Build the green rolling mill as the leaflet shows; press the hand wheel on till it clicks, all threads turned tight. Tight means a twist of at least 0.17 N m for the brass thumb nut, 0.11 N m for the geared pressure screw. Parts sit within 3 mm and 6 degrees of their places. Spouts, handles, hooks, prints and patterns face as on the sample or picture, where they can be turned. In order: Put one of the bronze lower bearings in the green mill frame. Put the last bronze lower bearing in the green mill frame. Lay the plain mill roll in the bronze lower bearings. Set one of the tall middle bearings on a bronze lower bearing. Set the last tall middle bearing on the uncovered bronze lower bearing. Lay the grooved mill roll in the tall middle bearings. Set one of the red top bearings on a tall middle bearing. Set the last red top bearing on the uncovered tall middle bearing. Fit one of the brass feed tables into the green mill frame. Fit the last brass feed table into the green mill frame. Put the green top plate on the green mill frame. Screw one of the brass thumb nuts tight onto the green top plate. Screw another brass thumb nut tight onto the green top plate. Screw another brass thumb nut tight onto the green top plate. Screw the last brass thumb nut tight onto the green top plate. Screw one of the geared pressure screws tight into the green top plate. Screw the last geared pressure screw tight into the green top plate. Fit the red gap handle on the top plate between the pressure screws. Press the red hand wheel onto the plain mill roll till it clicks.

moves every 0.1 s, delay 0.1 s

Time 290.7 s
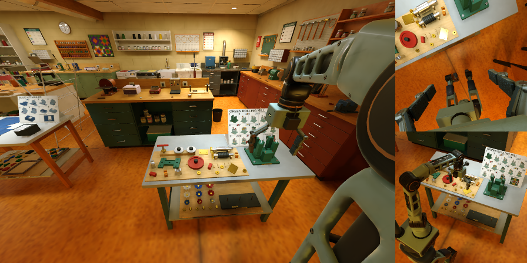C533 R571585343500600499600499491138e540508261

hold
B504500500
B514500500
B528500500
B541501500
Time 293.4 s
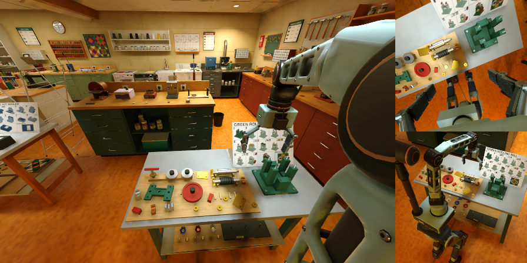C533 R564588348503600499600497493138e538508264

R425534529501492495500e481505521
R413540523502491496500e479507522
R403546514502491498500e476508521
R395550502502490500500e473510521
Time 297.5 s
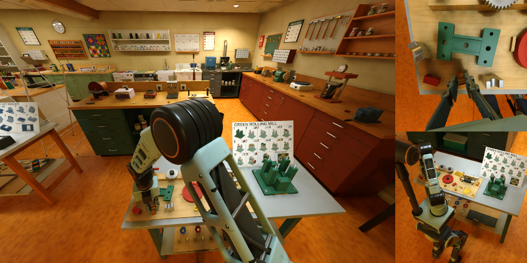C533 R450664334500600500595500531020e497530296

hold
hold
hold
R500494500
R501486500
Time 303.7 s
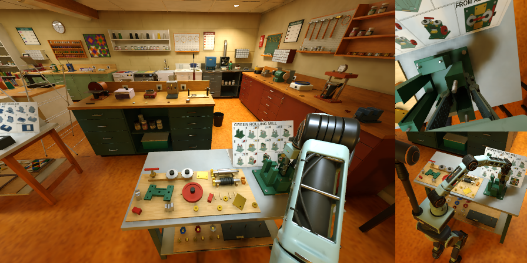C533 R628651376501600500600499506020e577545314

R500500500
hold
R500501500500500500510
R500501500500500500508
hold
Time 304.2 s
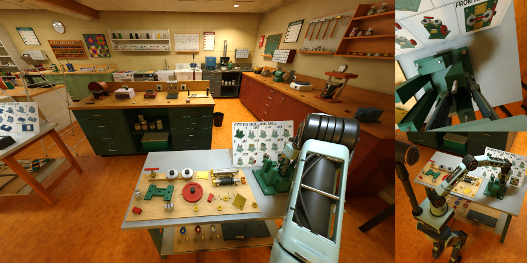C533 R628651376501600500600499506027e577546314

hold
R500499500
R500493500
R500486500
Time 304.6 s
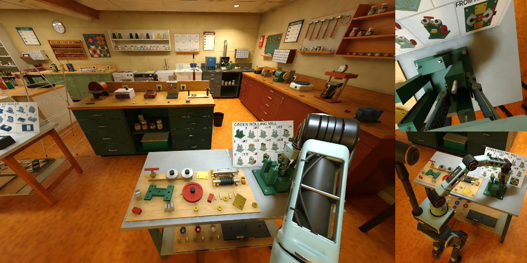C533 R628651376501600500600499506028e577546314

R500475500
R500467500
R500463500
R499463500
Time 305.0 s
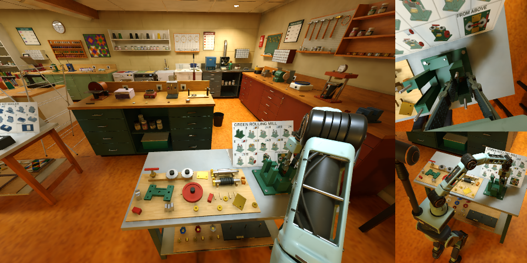C533 R628641376501600500600499506028e575542312

R495464500
R488466499499501501500
R474474499499503501500
R461483499500504500497
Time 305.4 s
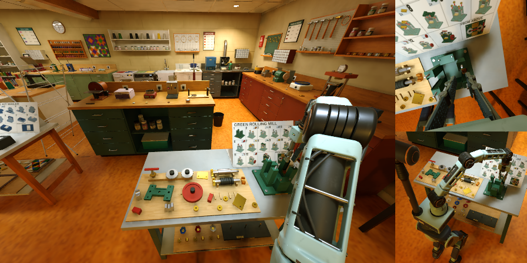C533 R624623376500600500600500505028e572537309

R451492499500505500500
R448499499500506500500
R449511499500506501500
R453522499500505501500e477492498
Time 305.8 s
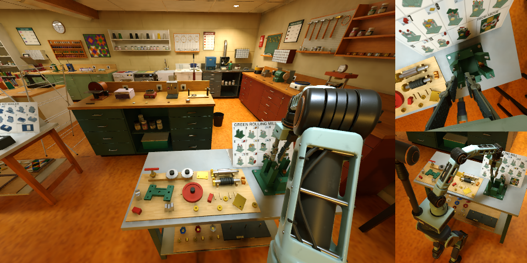C533 R603621376501600500600499497025e561528303

R456530499500505501500
R457535499499505500500
R461538499500504500500
R465539499500503501500
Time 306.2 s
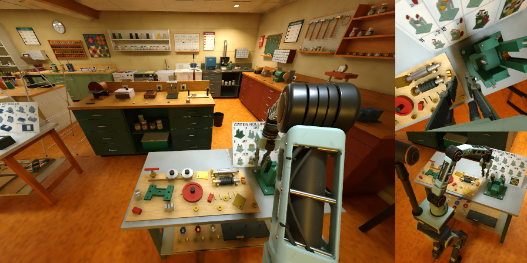C533 R586633376501600500599499490025e551525304

R469538499500503501500
R474533500500503500500
R483526499500502500500
R493518500
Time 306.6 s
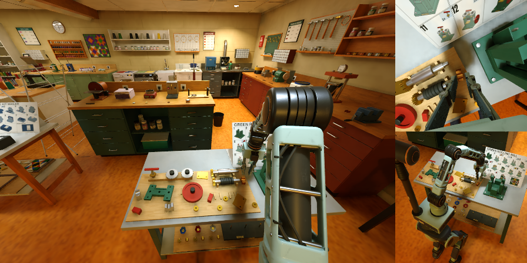C533 R571651375501600500599499485025e547528308

R499508500
hold
hold
hold
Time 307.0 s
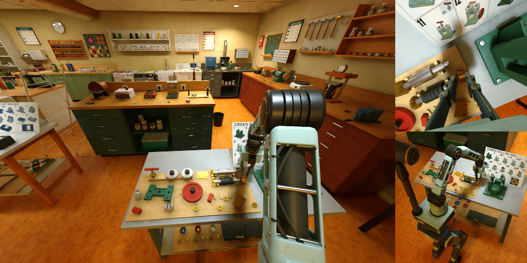C533 R570654375500600500599500484025e546530310

R501505502500501500503
R501511503
R501516503
R501518501
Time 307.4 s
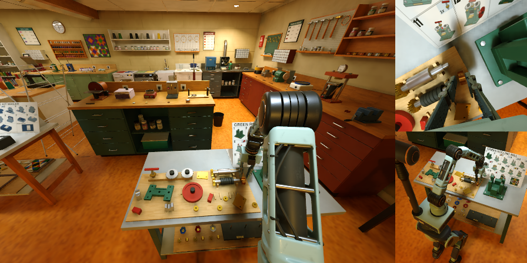C533 R570656376500600500599500483028e547531311

R500514500
R500507500
R500502500
hold
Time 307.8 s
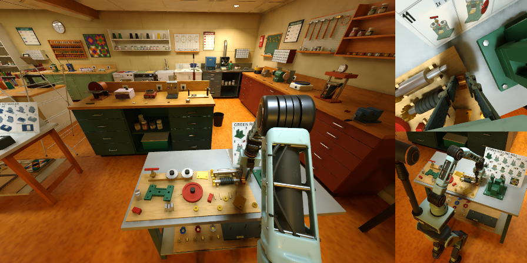C533 R571662376500600500599500484028e548534314

R500500500500500500483
hold
hold
hold
R500501500
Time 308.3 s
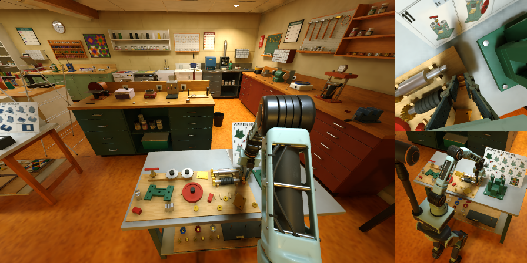C533 R571662376500600500599500484020e548534314

hold
hold
hold
R500498502
R500496504
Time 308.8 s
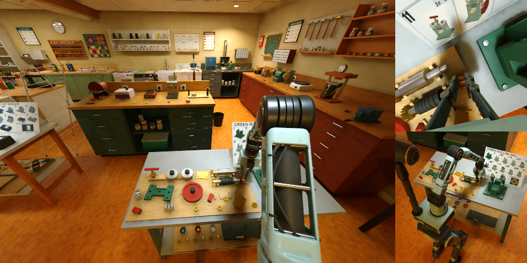C533 R571662376500600500599500484020e548534314

R501496509
R501499512
R501501510
R500503504
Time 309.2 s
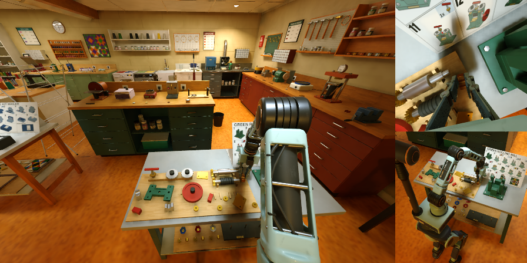C533 R571661380500600499599500483020e548535316

hold
hold
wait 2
R500500500
R500500500500500501510
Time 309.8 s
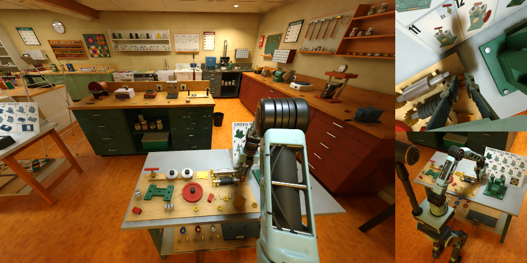C533 R571662381500600500599500484020e548536317

R500500500500500501508
hold
hold
R500498500
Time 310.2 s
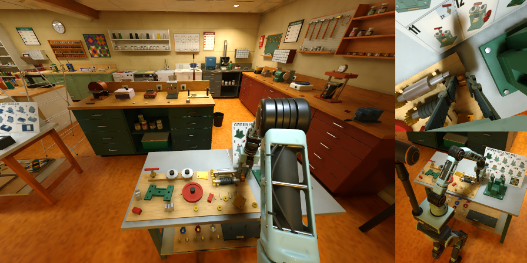C533 R571662381500600500599500484028e548536317

R500493500
R500485500
R500476500
R500476497
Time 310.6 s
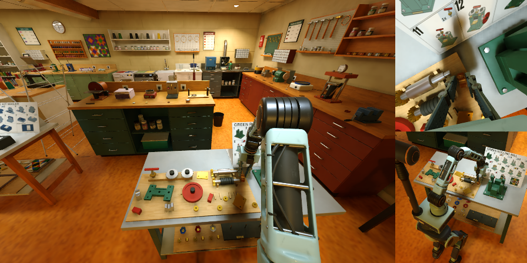C533 R571659381500600500599500484028e548535315

R499485494
R499497493500500500504
R500505496
R500507499
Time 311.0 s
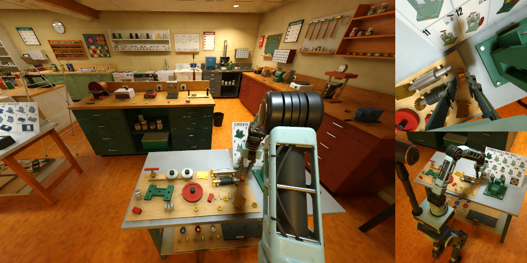C533 R571652379500600500599500483028e547531311

R500505500
hold
hold
hold
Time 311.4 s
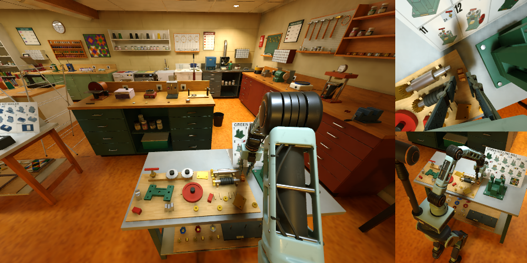C533 R571654379500600500599500483032e547531312

hold
R500504500
R500508500500501499500
R500514500
R500518500500501500500
R500518500
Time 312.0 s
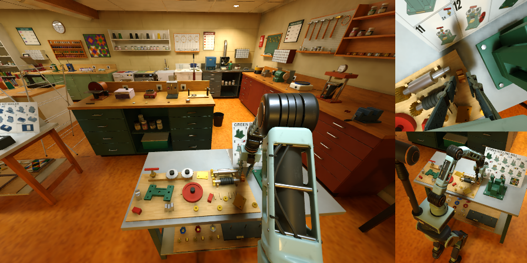C533 R571656379500600500598500483032e547533313

R500514500
R499508500
R500505500
hold
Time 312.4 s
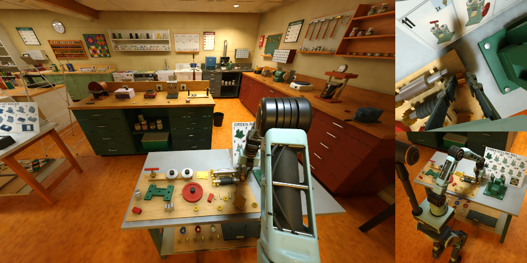C533 R571664379500600500598500482032e548536316

hold
R500500501500500500479
hold
hold
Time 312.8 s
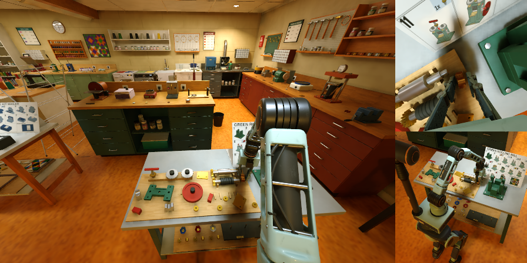C533 R571664379500600500598500482031e548536316

hold
hold
hold
hold
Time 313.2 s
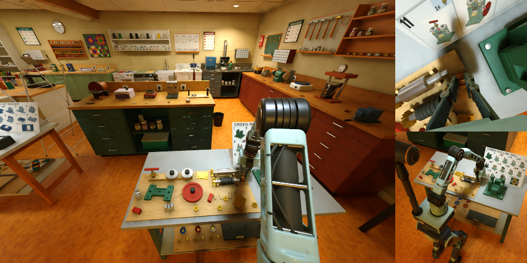C533 R571664379500600500598500482020e548536316

hold
R500495499
R500488499
R500478500
R501470500
R505466500500499500500
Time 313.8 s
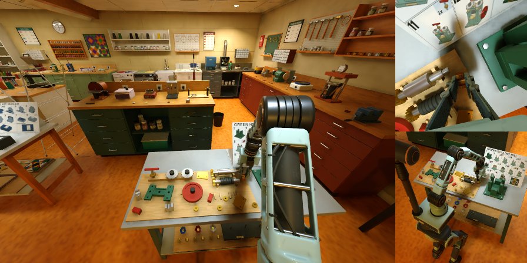C533 R571659379500600500598500482020e548533314

R511465499500498500500
R519464498499496500500
R527462497499494500500
R531462496500493500500
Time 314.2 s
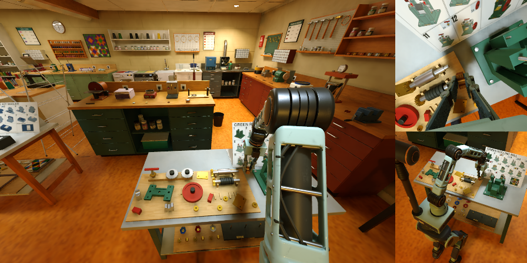C533 R575644378500600500599500485020e549528308

R532464496500493500500
R532463497499493500500
R533464497499493499500
R532471497500493499500
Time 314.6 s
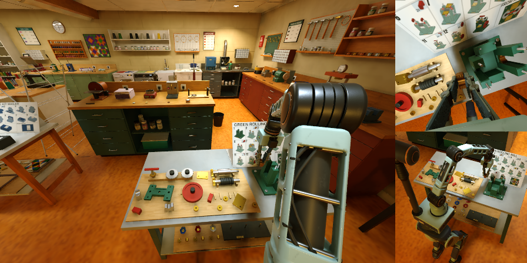C533 R589627377500600500600500496020e554525303

R531480497500493500500
R521499498500495500500
R511515499
R503518500
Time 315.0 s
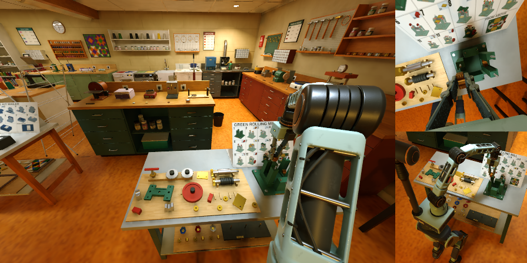C533 R601619375500600499600500505020e559526302

R500513500
R500507500
hold
hold
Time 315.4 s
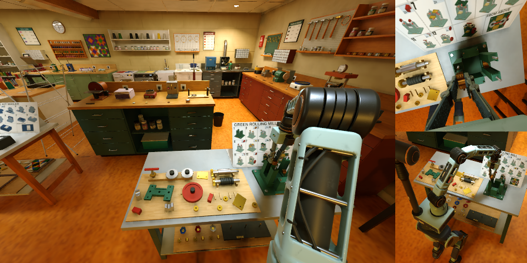C533 R602625375500600499600500506020e560527303

hold
R499503500500499500500
R499506500
R500508500
R500507500
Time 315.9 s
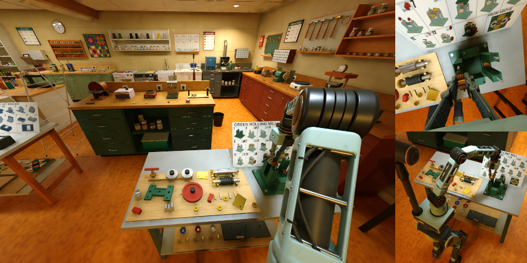C533 R602627375500600499600500507020e560528304

R500507500
R500509500
R500516500
R500523500
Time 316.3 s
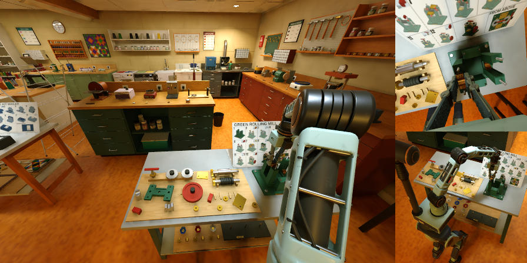C533 R602631375500600500600500507020e560528305

R500528500
R500529500
R500527499
R500525499
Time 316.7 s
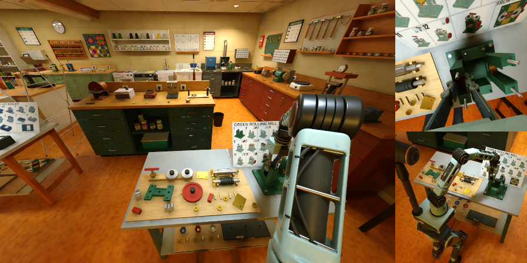C533 R602641375500600499600500507020e562532308

R500518499
R500511500
R500504500
hold
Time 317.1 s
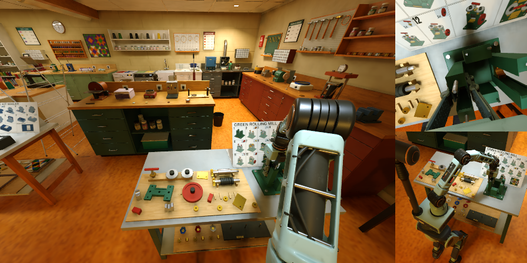C533 R602651375500600500600500507020e563535311

hold
R500500499500500500510
R500500499500500500508
hold
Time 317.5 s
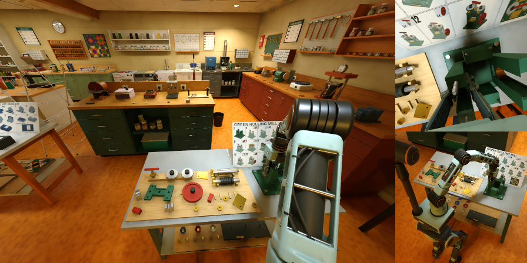C533 R602651375500600499600500507023e563535311

hold
R500499501
R500494500
R500487500
R500477500
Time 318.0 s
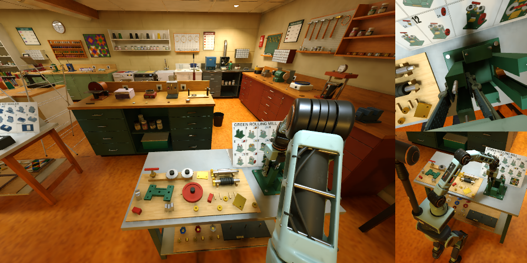C533 R602650375500600499600500507028e563534311

R500469500
R500465500
R500465500
R498466500500502500500
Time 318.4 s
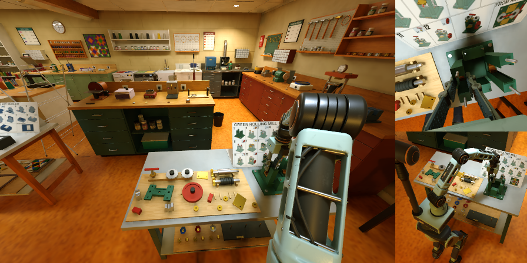C533 R602637375501600500600499507028e561530307

R494467501500505500500
R483478503499512500500
R471493506499520500520e480496502
R463505508500527500500e477498504
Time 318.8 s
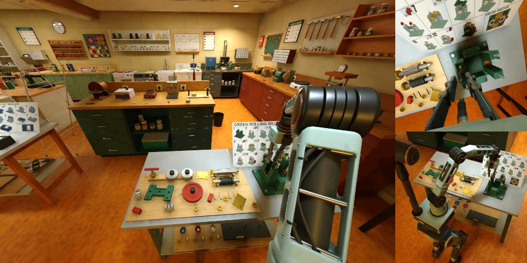C533 R600625375501600500600499501028e558526303

R460513508500530500500e478499505
R460518507500530501500e479501506
R459520508500530501500
R460519507500530500500
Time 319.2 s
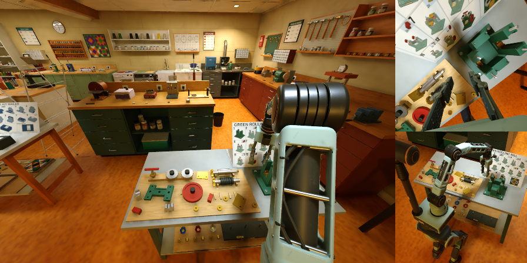C533 R584628379501600499592499461048e548526305

R458519508500531500500
R458520508500531501500
R461520508500530501500
R460519507501531500500
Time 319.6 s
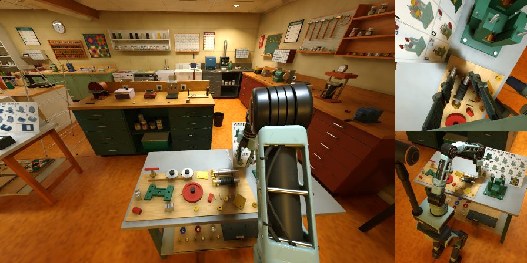C533 R566636382500600499565499424048e538528309

R463518506500529500500
R467515506500524501500
R475512506501519500500
R483508503501513500500
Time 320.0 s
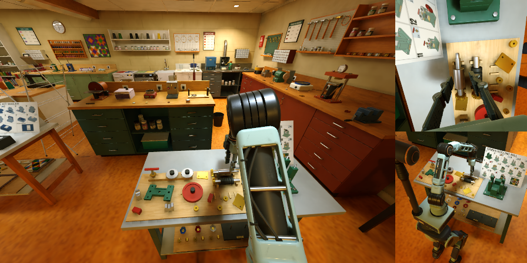C533 R548645385500600499522499402048e528532312

R490505502500508500500
R496502501
hold
hold
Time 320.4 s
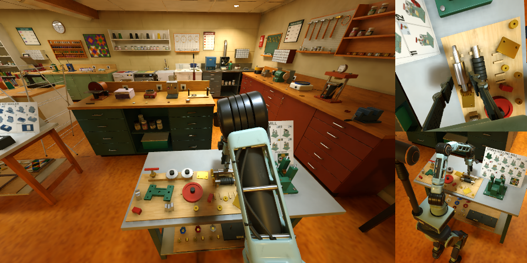C533 R543648387501600500508500400048e524533313

hold
R501505500500501501504
R501511500
R501518501500501500500
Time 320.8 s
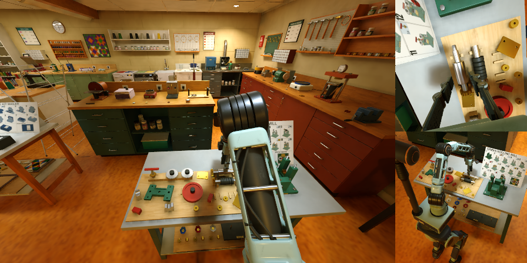C533 R543649387500600500508500400048e525533313

R501522501
R500522500500501500500
R500519500
R500513500
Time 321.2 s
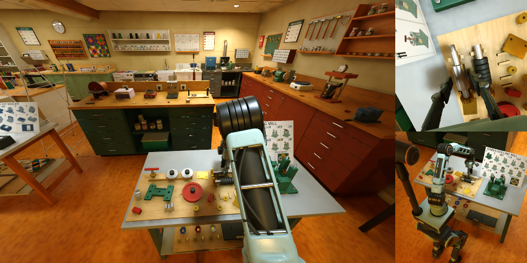C533 R543656387500600500507500400052e525537317

R500507500
hold
hold
R500500500500500500474
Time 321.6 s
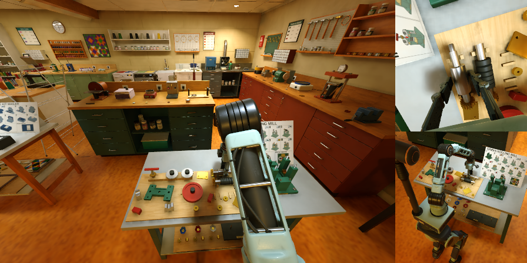C533 R543661387500600500506500400052e525539318

R500501500
hold
hold
hold
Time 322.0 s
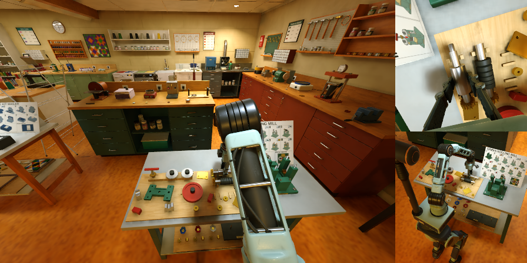C533 R543661387500600500506500400039e525539318

hold
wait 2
R500497500
R500492500
R500483500
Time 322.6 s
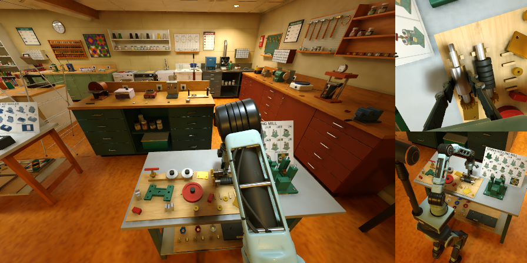C533 R543661387500600500506500400039e525539318

R502474500
R505469500
R509466499
R515465498
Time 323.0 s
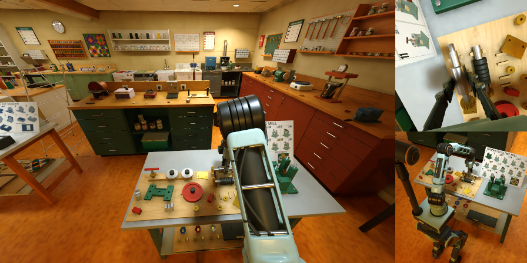C533 R544653386500600499506499400039e525535315

R521467497
R527469496
R529471495
R530472495
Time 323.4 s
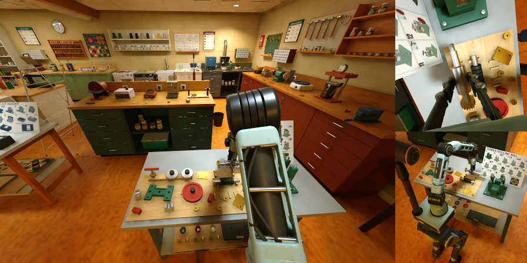C533 R551642385500600500506500400039e529530310

R530471496
R530471495
R530471494
R531473495
